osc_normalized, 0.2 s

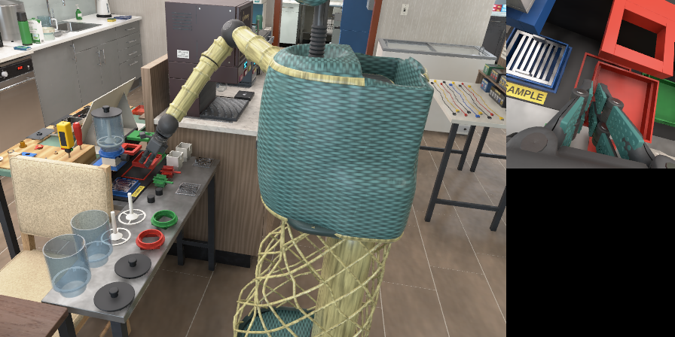R 732 -453 98, 52 -8 -85, -9 -100 4, 7. Base. Camera 126 1157 952, 6 -88 -46, -99 -10 4

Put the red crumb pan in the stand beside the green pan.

[0.026, 0.065, -0.051, -0.010, -0.003, -0.012, 0.99, 0.000, 0.000, 0.000]
